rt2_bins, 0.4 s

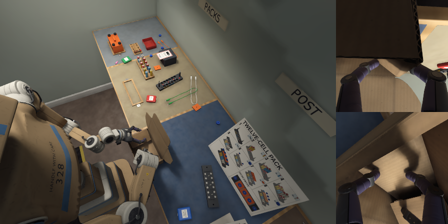R 421 -31 869, 17 27 -95, -85 53 1, 49, tips 0 -31 146, 0 34 147. L 432 94 904, 72 0 -69, -6 100 -6, 48, tips 0 31 146, 0 -33 147. Base. Camera 382 -319 1869, 24 44 -86, 90 -43 3

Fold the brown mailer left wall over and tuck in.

0 128 128 128 128 128 128 190 128 128 128 128 125 127 128 131 114 139 121 117 162 128 128 128 128 128 128 128 128 128
